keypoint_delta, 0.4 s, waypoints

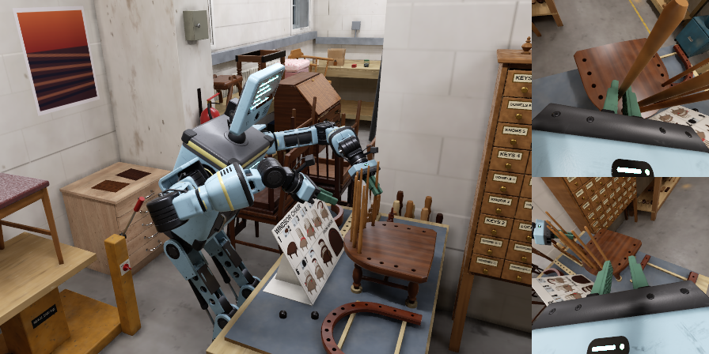R 178 550 1128, 84 50 22, 25 1 -97, 30. L 401 675 1431, 41 64 -65, -84 0 -54, 9. Base. Camera 1755, -1 39 92, 100 2 0

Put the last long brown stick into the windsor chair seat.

L500509500508499505492499495 B500500500
